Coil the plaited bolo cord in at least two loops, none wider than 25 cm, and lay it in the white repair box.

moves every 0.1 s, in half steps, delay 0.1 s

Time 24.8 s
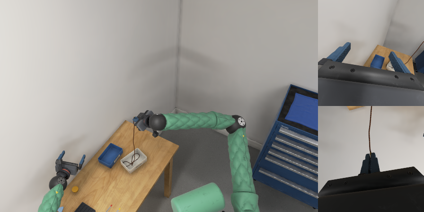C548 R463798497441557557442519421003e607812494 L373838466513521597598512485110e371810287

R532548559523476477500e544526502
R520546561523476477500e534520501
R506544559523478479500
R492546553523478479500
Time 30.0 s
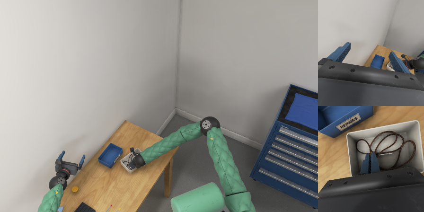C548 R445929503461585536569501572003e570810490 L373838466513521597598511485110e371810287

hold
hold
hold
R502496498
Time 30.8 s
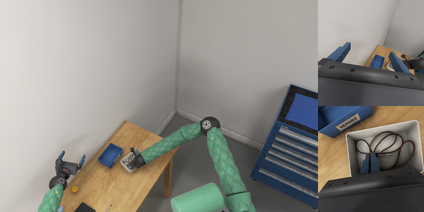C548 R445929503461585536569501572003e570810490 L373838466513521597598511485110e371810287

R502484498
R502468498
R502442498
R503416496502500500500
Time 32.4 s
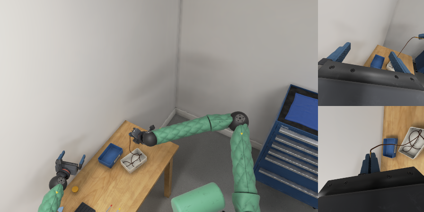C548 R451842505440556557556580480003e608801491 L373838466513521597598511485110e371810287

R514366502447552559500
R514368502445552561500
R512368502445550561500e487510504
R512366500445550561500
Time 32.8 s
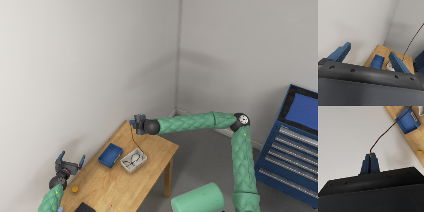C548 R453816506439553559509578438003e611805492 L373838466513521597598511485110e371810287

R510362497445550561500
R508366497445548561500
R506364499445546561500e458490498
R506362499445546563500e458480494
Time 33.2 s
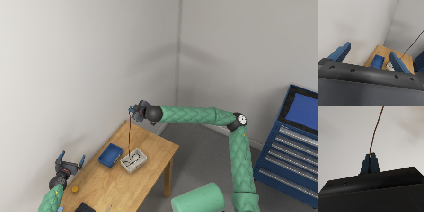C548 R456784506437549560448531420003e607804492 L373838466513521597598511485110e371810287

R507362497445544563500
R507358497443546563500
R504356499442544565500
R504356499444544565500e436462481
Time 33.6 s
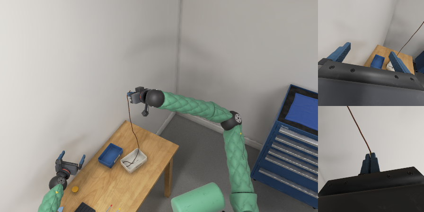C548 R456754506436546561424469443003e598798490 L373838466513521597598511485110e371810287

R504354499442542565500e437454475
R504354499443540563500e434448468
R504352499442540565500e431442462
R502352500442540565500e430438456
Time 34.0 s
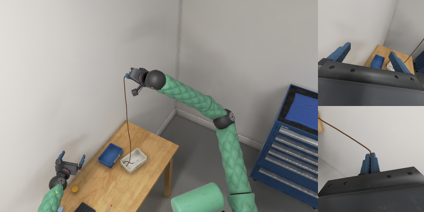C548 R457723507434542562440420491003e585788485 L373838466513521597598511485110e371810287

R502350500442540566500e427432447
R502350500442540566500e430426436
R504354501442538566500e432424428
R504360501442536565500e433422418
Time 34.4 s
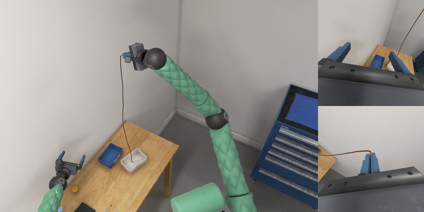C548 R457692508433538563488410542003e572773474 L373838466513521597598511485110e371810287

R504384501449530557500e441430421
R504414499461524545500
R506446501473518531500
R506470501485512520500
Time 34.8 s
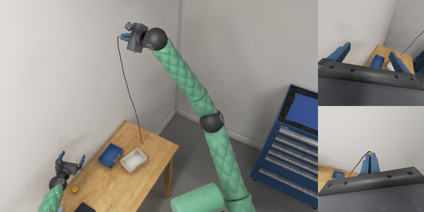C548 R457670508432535564531434569003e562757458 L373838466513521597598511485110e371810287

hold
R504494499
R505496495500500500500
R503496492
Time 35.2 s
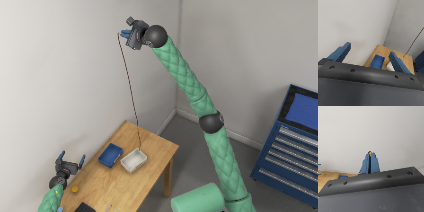C548 R457668509432534565537439570003e560755455 L373838466513521597598511485110e371809287

hold
hold
hold
hold
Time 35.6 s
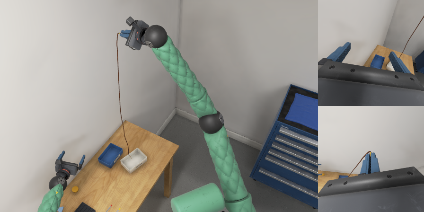C548 R457668508432534565537440570003e560755455 L373838466513521597598511485110e371810287

hold
hold
hold
hold
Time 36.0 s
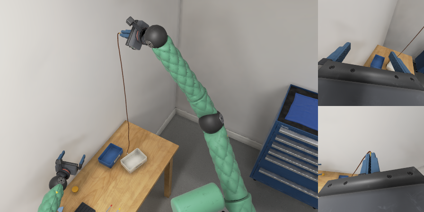C548 R457668509432534565537440571003e560755455 L373838466513521597598511485110e371810287

hold
hold
hold
hold
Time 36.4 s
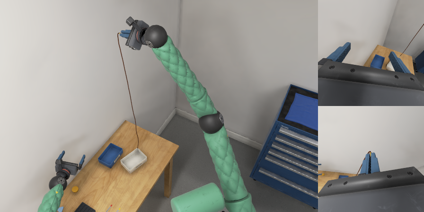C548 R457668509432534565537440570003e560755455 L373838466513521597598511485110e371810287

hold
hold
hold
hold
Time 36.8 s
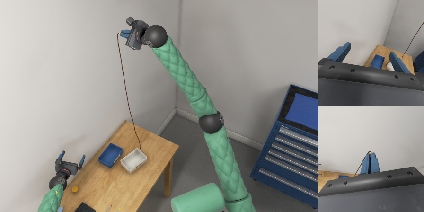C548 R457668509432534565537440571003e560755455 L373838466513521597598511485110e371810287

hold
hold
hold
hold
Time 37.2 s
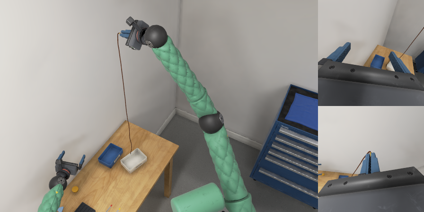C548 R457668509432534565537440570003e560755455 L373838466513521597598511485110e371810287

hold
hold
hold
hold
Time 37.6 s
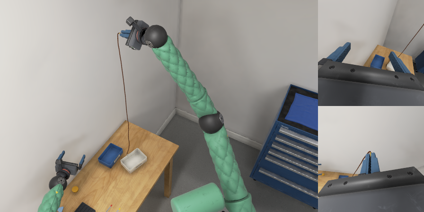C548 R457668509432534565537440570003e560755455 L373838466513521597598511485110e371810287

hold
hold
hold
hold
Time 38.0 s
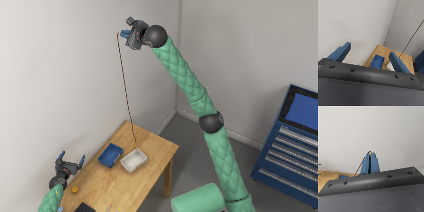C548 R457668509432534565537440570003e560755455 L373838466513521597598511485110e371810287

hold
hold
hold
hold
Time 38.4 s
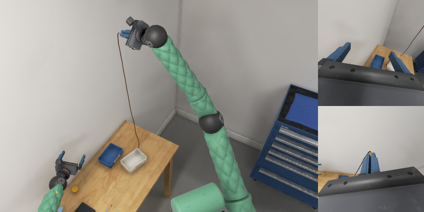C548 R457668509432534565537440570003e560755455 L373838466513521597598511485110e371810287

hold
hold
hold
hold
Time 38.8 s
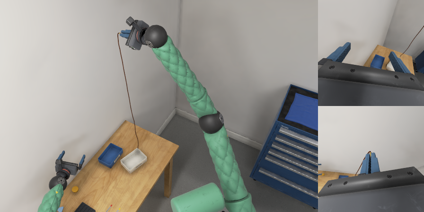C548 R457668509432534565537440570003e560755455 L373838466513521597598511485110e371810287

hold
hold
hold
hold
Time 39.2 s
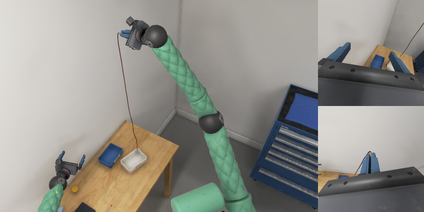C548 R457668509432534565537440570003e560755455 L373838466513521597598511485110e371810287

hold
hold
hold
hold
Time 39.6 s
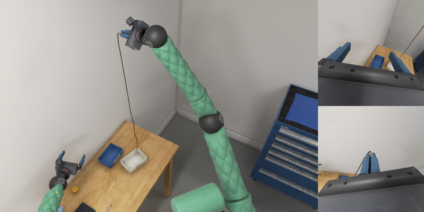C548 R457668509432534565537440570003e560755455 L373838466513521597598511485110e371810287

hold
hold
hold
hold
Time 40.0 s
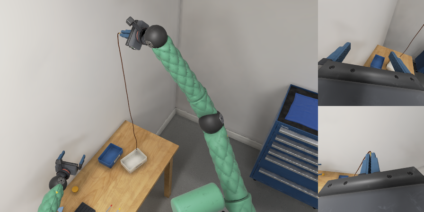C548 R457668509432534565537440570003e560755455 L373838466513521597598511485110e371810287

hold
hold
hold
hold
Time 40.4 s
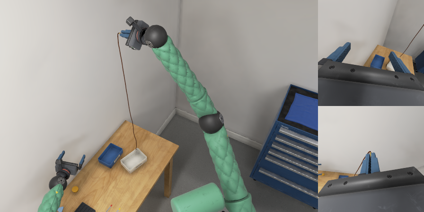C548 R457668509432534565537440570003e560755455 L373838466513521597598511485110e371810287

hold
hold
hold
hold
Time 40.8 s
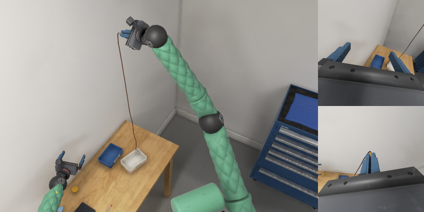C548 R457668509432534565537440570003e560755455 L373838466513521597598511485110e371810287

hold
hold
hold
hold
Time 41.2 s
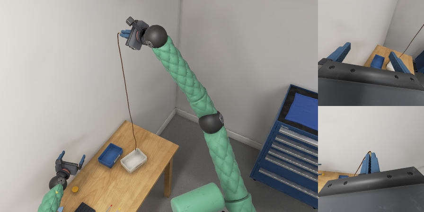C548 R457668509432534565537440570003e560755455 L373838466513521597598511485110e371810287

hold
hold
hold
hold
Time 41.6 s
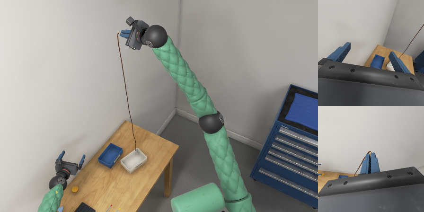C548 R457668509432534565537440570003e560755455 L373838466513521597598511485110e371810287

hold
hold
hold
hold
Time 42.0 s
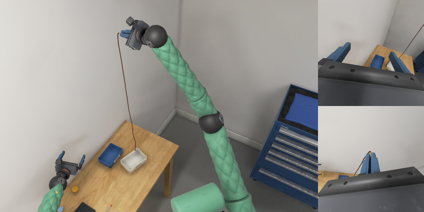C548 R457668509432534565537440570003e560755455 L373838466513521597598511485110e371810287

hold
hold
hold
R503502496
R501508496
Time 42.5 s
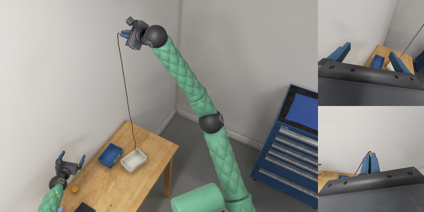C548 R457668509432534565537440570003e560755455 L373838466513521597598511485110e371810287

R501516496
R495524489
R490532482
R488536474
